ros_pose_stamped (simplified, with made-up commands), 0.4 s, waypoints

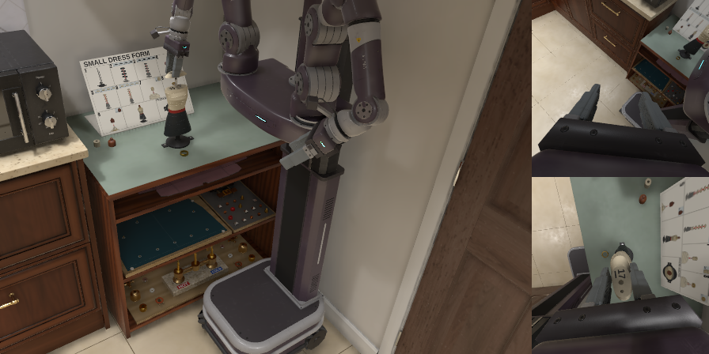R 151 -473 1106, 21 2 -98, 6 -100 -1, 35. L 252 331 1234, 42 -58 -70, -82 -58 -1, 69. Base. Camera 941 1085 1884, -52 -63 -58, -80 59 7
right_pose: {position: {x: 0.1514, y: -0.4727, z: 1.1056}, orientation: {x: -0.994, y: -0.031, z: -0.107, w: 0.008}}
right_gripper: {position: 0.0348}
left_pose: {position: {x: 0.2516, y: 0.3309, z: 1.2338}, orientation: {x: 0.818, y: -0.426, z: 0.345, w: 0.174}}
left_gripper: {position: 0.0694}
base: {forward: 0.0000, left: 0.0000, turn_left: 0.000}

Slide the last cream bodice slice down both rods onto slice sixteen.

right_pose: {position: {x: 0.1511, y: -0.4730, z: 1.0970}, orientation: {x: -0.994, y: -0.032, z: -0.106, w: 0.008}}
right_gripper: {position: 0.0254}
left_pose: {position: {x: 0.2515, y: 0.3309, z: 1.2339}, orientation: {x: 0.818, y: -0.426, z: 0.346, w: 0.174}}
base: {forward: -0.0002, left: 0.0000, turn_left: 0.000}
